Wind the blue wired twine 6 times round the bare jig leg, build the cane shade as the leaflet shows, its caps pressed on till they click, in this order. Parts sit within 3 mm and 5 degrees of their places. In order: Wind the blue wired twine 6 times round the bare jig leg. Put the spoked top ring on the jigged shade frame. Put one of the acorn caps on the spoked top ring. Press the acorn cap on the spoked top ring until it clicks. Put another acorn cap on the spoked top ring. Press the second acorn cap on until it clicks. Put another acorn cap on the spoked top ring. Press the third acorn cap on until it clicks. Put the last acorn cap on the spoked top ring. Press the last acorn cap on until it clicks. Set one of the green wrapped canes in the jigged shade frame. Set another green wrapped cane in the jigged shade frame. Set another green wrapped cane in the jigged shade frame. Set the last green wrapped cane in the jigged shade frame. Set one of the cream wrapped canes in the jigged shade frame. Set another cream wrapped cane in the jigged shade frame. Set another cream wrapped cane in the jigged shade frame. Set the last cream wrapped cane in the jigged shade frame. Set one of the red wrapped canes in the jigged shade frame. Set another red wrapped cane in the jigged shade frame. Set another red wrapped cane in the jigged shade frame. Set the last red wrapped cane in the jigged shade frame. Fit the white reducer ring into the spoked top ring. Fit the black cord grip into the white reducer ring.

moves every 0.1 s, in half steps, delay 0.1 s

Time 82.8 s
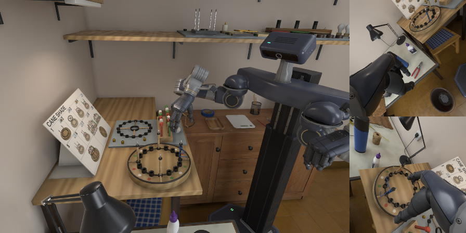C526 R510611449500600500431500427096t515488623i524606624m506607625r490540566l478540559e513596536 L610604372500600500600500494007t515469625i515438625m506456574r490459566l479461559e686610360

R467504537500498500500t500516501m500488500
R450518554t500512500i500489500m500488500
R437524566500498500500m500489500e537550555
R433526571t500512500i499493500m500495500r500500499l501500500e540546552
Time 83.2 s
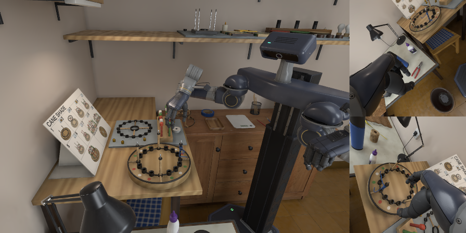C526 R501613458500600500432500427069t515506624i524588625m506592625r490540566l478540559e518605545 L610604372500600500600500494007t515469625i515438625m506456574r490459566l479461559e686610360

R430526572500498500500t500501500i500499500m500498500r500501500e539544543
R430526572t500499500m500498500r500501500e537538533
R431526570499498502500r500500501e534532528
R433526571501496503500
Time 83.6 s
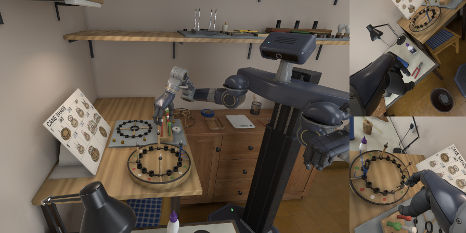C526 R486619474501600499433500426062t515509624i524585625m506587625r490541566l479540559e527613553 L610603372500600500600500494007t515469625i515438625m506456574r490459566l479461559e686610360

R433528571
R431532570500498500500
R433536569500498500500
R434538567e511510506
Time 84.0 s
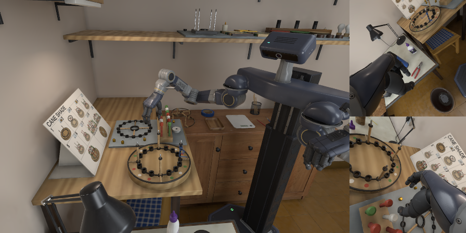C526 R470626489501600499435500424063t515508624i524585625m506586625r490540567l479540559e531619555 L610604372500600500600500494007t515469625i515438625m506456574r490459566l479461559e686610360

R435542565501498503500e506506502
R437542566e501506498
R437542566500498500500
R437542564500496500500
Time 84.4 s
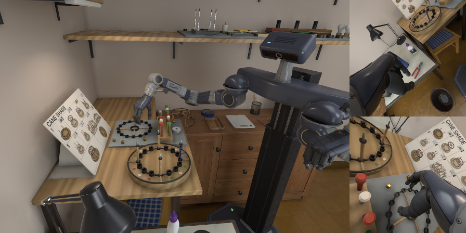C526 R455636504500600500436500423063t515508624i524585625m506586625r490540567l479540559e531620555 L610604372500600500600500494007t515469625i515438625m506456574r490459566l479461559e686610360

R441540559
R448536553
R465532536501500503500
R484528520
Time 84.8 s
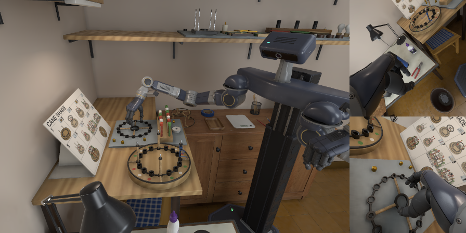C526 R443645516501600499437500422063t515508624i524585625m506586625r490540567l479540559e527619551 L610603372500600500600500494007t515469625i515438625m506456574r490459566l479461559e686610360

R495516507
hold
R503498499
hold
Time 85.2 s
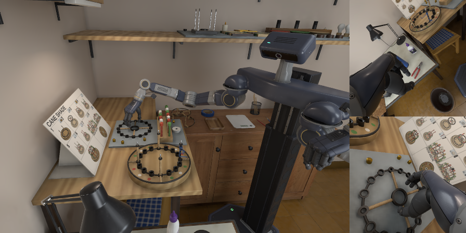C526 R441648518500600500437500422063t515508624i524585625m506586625r490540567l479540559e527620551 L610603372500600500600500494007t515469625i515438625m506456574r490459566l479461559e686610360

hold
hold
hold
R503498499
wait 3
R504512500
R504526500e507510503
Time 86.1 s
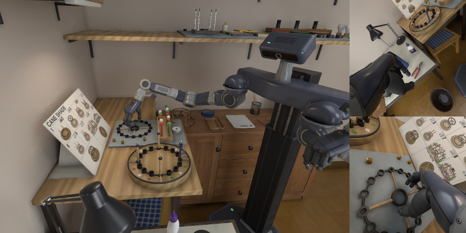C526 R441649517500600500437500422063t515508624i524585625m506586625r490540567l479540559e527621551 L610604372500600500600500494007t515469625i515438625m506456574r490459566l479461559e686610360

R504530501
R504524501
R504518501
R502510501
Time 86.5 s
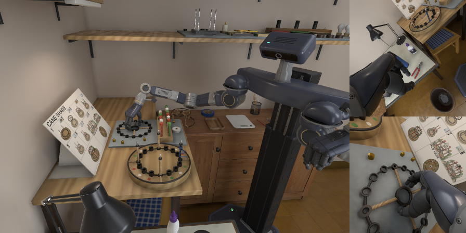C526 R442655518500600500437500422063t515508624i524585625m506586625r490540567l479540559e529624551 L610603372500600500600500494007t515469625i515438625m506456574r490459566l479461559e686610360

hold
R502502501
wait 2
Rt500506500i500494500m500495500
R502500501
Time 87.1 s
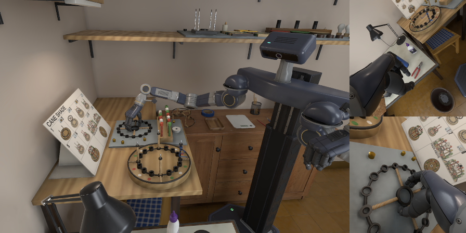C526 R442655517500600500437500422062t515508624i524585625m506586625r490540567l479540559e529624551 L610604372500600500600500494007t515469625i515438625m506456574r490459566l479461559e686610360

hold
Rt500505500i500495500m500495500
Rt500505500i500495500m500495500
Ri500499500
Rt500505500i500501500m500495500
Rm500501500
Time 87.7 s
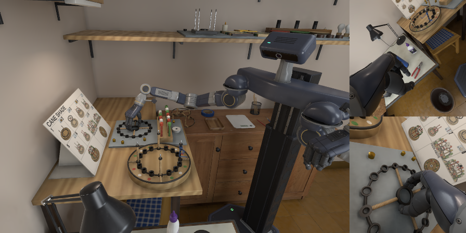C526 R442655517500600500437500422051t515514624i524579625m506579625r490540567l479540559e529624551 L610604372500600500600500494007t515469625i515438625m506456574r490459566l479461559e686610360

Ri499497500m500498500r500500499
Rt501510499i499494500m500495499r500500497l500500498
Rt501514498i499491499m500492498
Rr500500497l500500497
Rt501515498i500491499m500492499r500500497
Rr500500497l501501498
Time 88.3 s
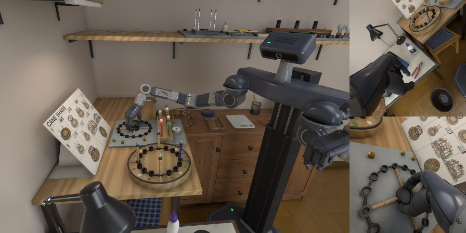C526 R442655517500600500437500422048t515515624i524578625m506578625r490540563l479540556e529624551 L610604372500600500600500494007t515469625i515438625m506456574r490459566l479461559e686610360

Rr500500497l501501498
Ri499492499r500500497l501501498
hold
Rr500501497l500500498
hold
Rl499500498
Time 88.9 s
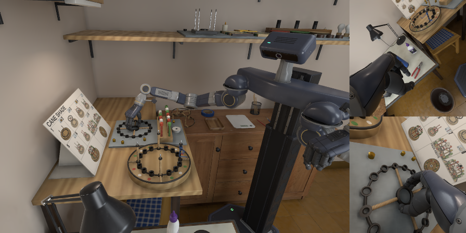C526 R442655517500600500437500422048t515515624i524577625m506577625r490540559l479541553e529624551 L610604372500600500600500494007t515469625i515438625m506456574r490459566l479461559e686610360

hold
Rm500493498r499501499l500501499
hold
hold
Rr500501499
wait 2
R503482499
R507464494
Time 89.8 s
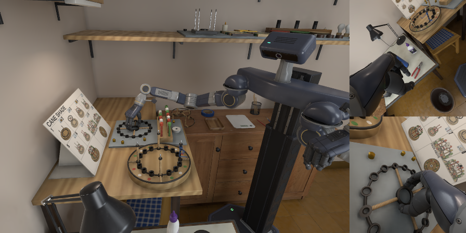C526 R442655517500600500437500422048t515515624i524577625m506577625r490542556l478542551e528623551 L610604372500600500600500494007t515469625i515438625m506456574r490459566l479461559e686610360

R515442478
R523428462
R529418451e492468505
R532416444e490464505
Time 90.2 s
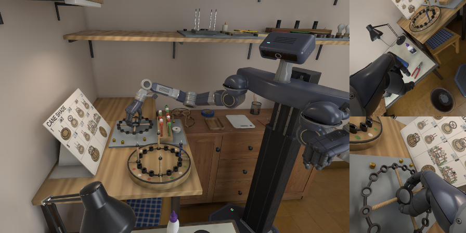C526 R445642511500600500437500422048t515515624i524577625m506577625r490542556l478542551e527619552 L610603372500600500600500494007t515469625i515438625m506456574r490459566l479461559e686610360

R536420439e485466499
R539426431e485470494
R544440423e485476490
R547456415e482484485
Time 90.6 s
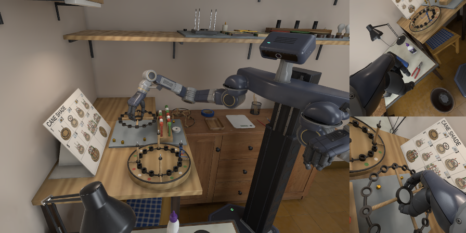C526 R452626497500600500437500422048t515515624i524577625m506577625r490542556l478542551e525612551 L610603372500600500600500494007t515469625i515438625m506456574r490459566l479461559e686610360

R550468412e483490483
R551476410e479488477
R551482410e478488474
R552488408e475488469
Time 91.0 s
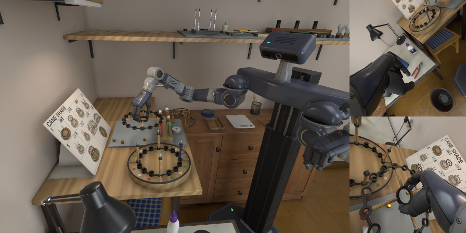C526 R463620477500600500437500422048t515515624i524577625m506577625r490542556l478542551e520610547 L610603372500600500600500494007t515469625i515438625m506456574r490459566l479461559e686610360

R552492408e475492465
R552494408e471488457
R552494408e470484450
R551494410e470482448
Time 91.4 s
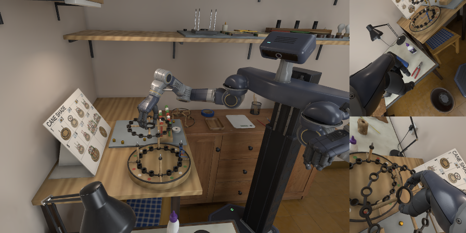C526 R474619456500600500437500422048t515515624i524577625m506577625r490542556l478542551e514607537 L610604372500600500600500494007t515469625i515438625m506456574r490459566l479461559e686610360

R548494418e473482447
R542496428e477484448
R529502451e486492465
R518508475e494502483
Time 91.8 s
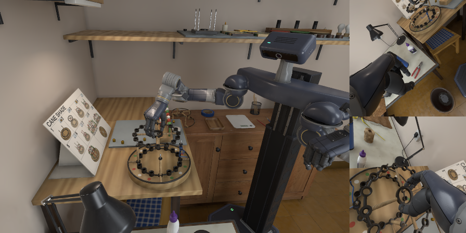C526 R483618439500600500437500422048t515515624i524577625m506577625r490542556l478542551e509604527 L610604372500600500600500494007t515469625i515438625m506456574r490459566l479461559e686610360

R507506492e498504493
Re500502500
R501498503
hold
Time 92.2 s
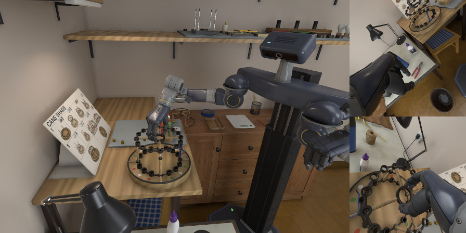C526 R485620437500600500437500422048t515515624i524577625m506577625r490542556l478542551e509604527 L610604372500600500600500494007t515469625i515438625m506456574r490459566l479461559e686610360

hold
R503502503
R503506503
R503508503
R503508503
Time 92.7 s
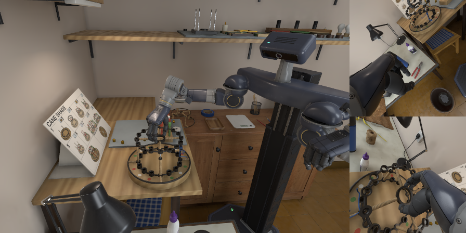C526 R485621437500600500437500422048t515515624i524577625m506577625r490542556l478542551e509605527 L610604372500600500600500494007t515469625i515438625m506456574r490459566l479461559e686610360

R501508503
R502508501
R502508501
R501508503
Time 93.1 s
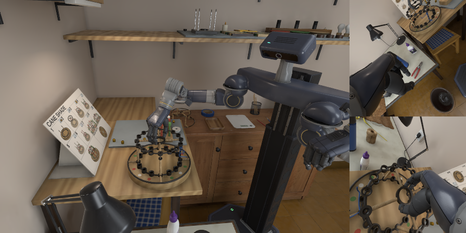C526 R485623437500600500437500422048t515515624i524577625m506577625r490542556l478542551e509607527 L610604372500600500600500494007t515469625i515438625m506456574r490459566l479461559e686610360

R503510503
R503510503
R501508503
R502508501
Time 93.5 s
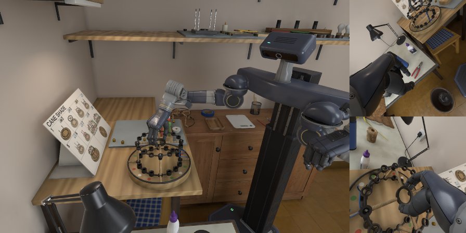C526 R485626437500600500437500422048t515515624i524577625m506577625r490542556l478542551e510608528 L610604372500600500600500494007t515469625i515438625m506456574r490459566l479461559e686610360

R502504501
hold
R501498503
hold
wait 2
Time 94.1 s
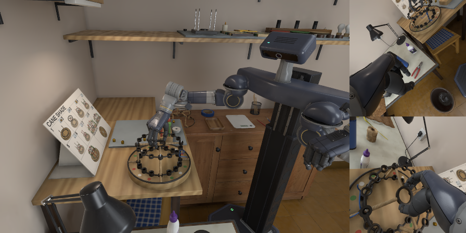C526 R485627437500600500437500422048t515515624i524577625m506577625r490542556l478542551e510609528 L610604372500600500600500494007t515469625i515438625m506456574r490459566l479461559e686610360

hold
R500498504
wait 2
Rt500514498i500493499m500494499
Rt500506500i500497500m500497500
Rt500499500i500501500m500501500
R501496503t500498500i500502500m500502500
R501486503t500497500i500503500m500503500
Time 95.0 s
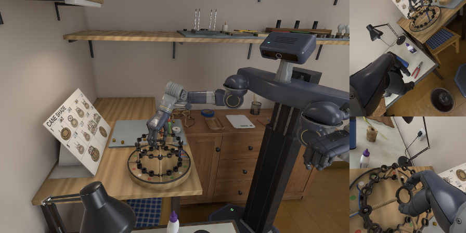C526 R485627437500600500437500422051t515513625i524579626m506579625r490542556l478542551e510609528 L610604372500600500600500494007t515469625i515438625m506456574r490459566l479461559e686610360

R502476501t500496500i500504500m500504500
R504476501t500495500i499506500m500505500r500498502l500499502
R504480501501500498500r500499504l500499503
R501488503t500498500m500503500
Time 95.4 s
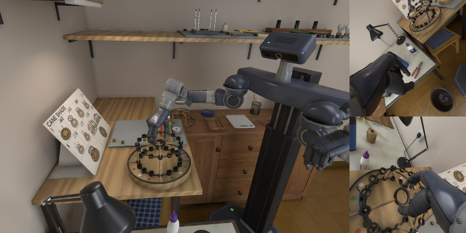C526 R485622437501600500437500422061t515509625i524584626m506584625r490541558l478541553e509606527 L610604372500600500600500494007t515469625i515438625m506456574r490459566l479461559e686610360

Rr500499506l501498505
Rr500499505l501499504
Rr500499505l501499504
R501498503t500504500i500496500m500496500r500500503l500500503
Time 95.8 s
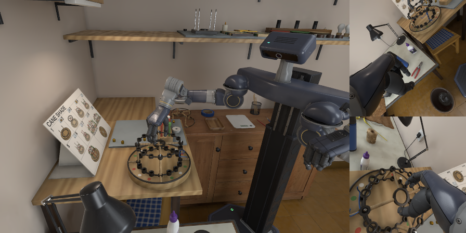C526 R485622437501600500437501422062t515508625i523585625m506585625r490540564l479539558e509606527 L610604372500600500600500494007t515469625i515438625m506456574r490459566l479461559e686610360

R496492511t500512500i500488500m500488500
R489486524500502500500m500488500e504490517
R477490551500506500500t500511500i500488500m500488500e514498537
R464496578499508502500t500510500i500494500m500495500e523510552
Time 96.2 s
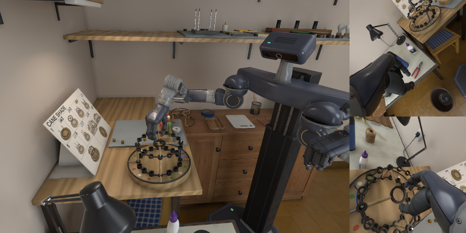C526 R482620443501600500436501423039t515519625i524573626m506573625r490540566l478539560e511605531 L610604372500600500600500494007t515469625i515438625m506456574r490459566l479461559e686610360

R458504593499508502500t500508500i500494500m500495500e530518556
R455512596500508500500t500503500i500496500m500496500e534520558
R457528593500508500500i500498500m500498500
R459544585500508500500t500506498i500496499m500496499r500500499l500500499
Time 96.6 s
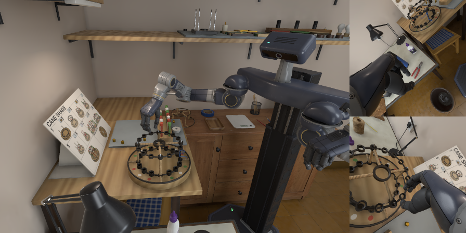C526 R472624463500600500431500428027t515525625i524567626m506568625r490540566l478539560e518611544 L610604372500600500600500494007t515469625i515438625m506456574r490459566l479461559e686610360

R462556578500506500500t500503499i500498499m500499499r500500499
R465566575500506500500t501507498i500496499m500497499r500500498l500500498
R468568569502506501500t501509498i499496499m500496499r500500497l501500497e541540528
R470566563502506501500t501509498r500500497e536532522
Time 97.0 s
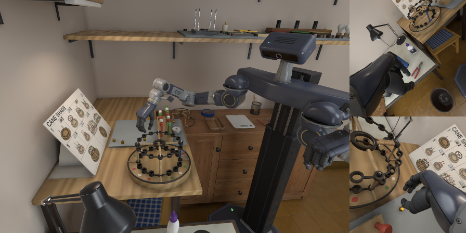C526 R464638480500600500428500431017t516532623i523563624m506565624r490540564l478539558e527621551 L610603372500600500600500494007t515469625i515438625m506456574r490459566l479461559e686610360

R480556546t499495502i500503501m500502501r500500502l500500502
R491542524500502500500r500500502l500500502
R496522509499502502500i501504501
Rr500500501l500500501
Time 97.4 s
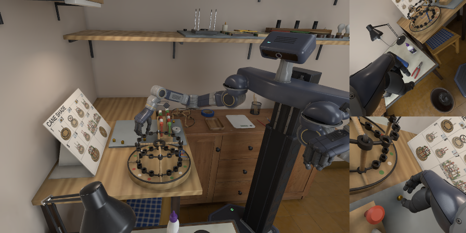C526 R461647486500600500426500432023t515528624i523566625m506566625r490540565l479539559e532626553 L610604372500600500600500494007t515469625i515438625m506456574r490459566l479461559e686610360

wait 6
R502498501
hold
hold
R502512501
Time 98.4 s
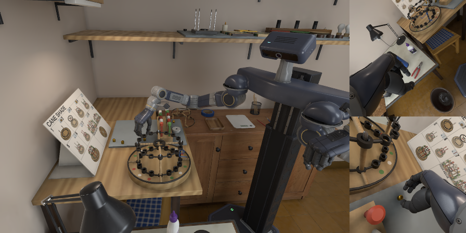C526 R461647486500600500426500433024t515527625i524566625m506566625r490540566l478539560e532626553 L610604372500600500600500494007t515469625i515438625m506456574r490459566l479461559e686610360

R501526503
R503530503
R503526503
R502514501
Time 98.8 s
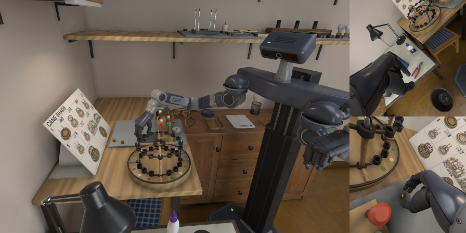C526 R461653486500600500426500432024t515527625i524566625m506566625r490540566l478539560e534630552 L610604372500600500600500494007t515469625i515438625m506456574r490459566l479461559e686610360

R502504501
R502500501
hold
Rt500506500i500496500m500496500
R502500501t500507500m500495500
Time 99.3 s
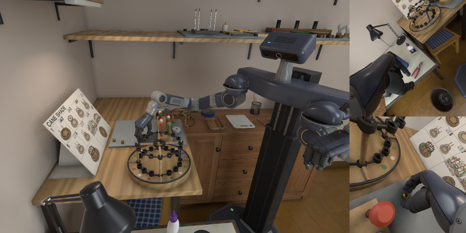C526 R461654486500600500426500433023t515528625i524566625m506566625r490540566l478539560e534630552 L610604372500600500600500494007t515469625i515438625m506456574r490459566l479461559e686610360

Ri500495500m500495500
R502502501t500506500i500495500m500495500
Rt500506500i500495500m500495500
Rt500501500i500495500m500495500
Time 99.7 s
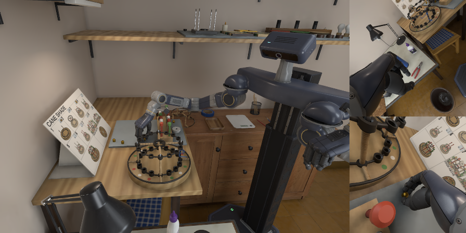C526 R461654486500600500426500433010t515535625i524560626m506560626r490540566l478539560e534631552 L610604372500600500600500494007t515469625i515438625m506456574r490459566l479461559e686610360

Rt501504498i500499499m500499499
Rt501509497i499497499m500497498r500500499l501500499
Rt502515495i499496498m499495497r500500497l501500497
Ri499494498
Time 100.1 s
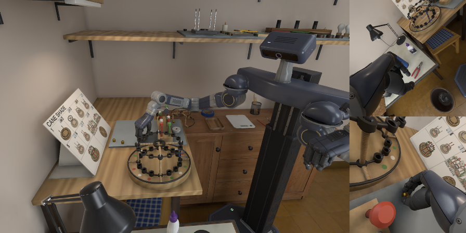C526 R461654486500600500426500433009t515536624i524560625m506560625r490540565l479539559e534631552 L610604372500600500600500494007t515469625i515438625m506456574r490459566l479461559e686610360

R502496501m499494498r500500497
R503482499m500494497r500500497l501500497
R505462491t501512496e484474503
R511444472i498493498r500500497
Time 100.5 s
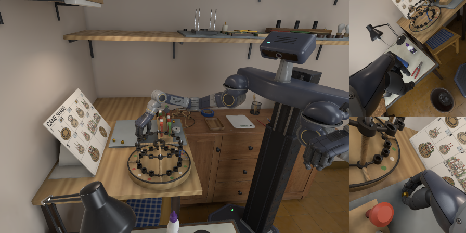C526 R461651486500600500426500433008t515537624i524559625m506559625r490540561l479539555e533628552 L610604372500600500600500494007t515469625i515438625m506456574r490459566l479461559e686610360

R517434455r500500497l500500498
R524426443
R526420437
R525422439r500501498l500501499e455440472
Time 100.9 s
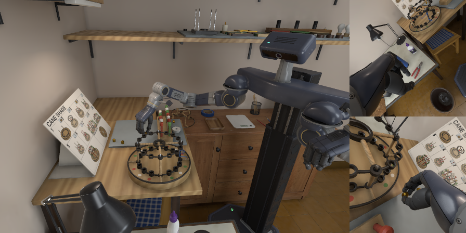C526 R465635474500600500426500433008t515536624i524559626m506559625r491540558l479539553e524619548 L610604372500600500600500494007t515469625i515438625m506456574r490459566l479461559e686610360

R525430439
R527448433500502500500
R529468423t500512496m500495498r499501499l500501499
R532482414
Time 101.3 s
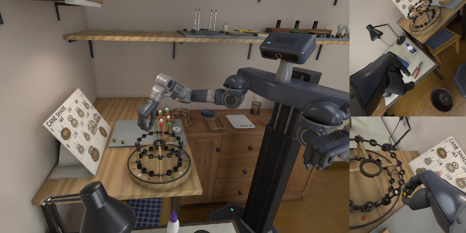C526 R471623458500600500426500433008t515536624i524559626m506559625r490541557l479540552e515609540 L610604372500600500600500494007t515469625i515438625m506456574r490459566l479461559e686610360

R535488406e465472435
R539490403r500502499l500501499e467470430
R539488403e469472422
R539488403e475476420
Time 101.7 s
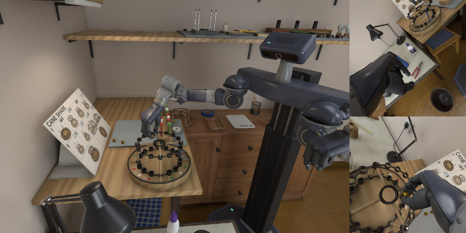C526 R479621437500600500426500433008t514537624i524559625m506559625r490542556l478542551e508603524 L610604372500600500600500494007t515469625i515438625m506456574r490459566l479461559e686610360

R539488403e480474418
R536490411e486474418
R529492423e492482424
R522500448e497490452
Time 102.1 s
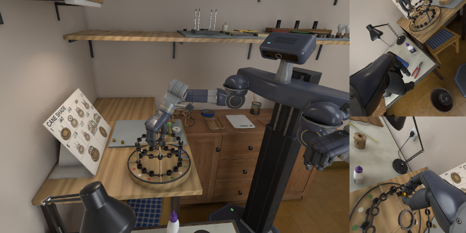C526 R486619416500600501426500433008t514537624i524559625m506559625r490543556l478542551e505598507 L610604372500600500600500494007t515469625i515438625m506456574r490459566l479461559e686610360

R512508475
R505504493
hold
hold
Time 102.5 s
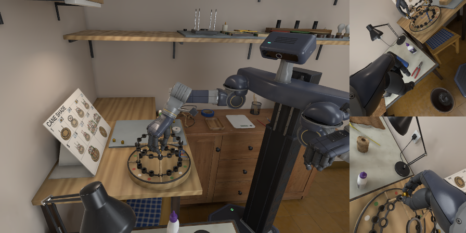C526 R487620412500600500426500433008t514537624i524559625m506559625r490543556l478542551e505598504 L610604372500600500600500494007t515469625i515438625m506456574r490459566l479461559e686610360

R501500503
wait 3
R500500504
hold
hold
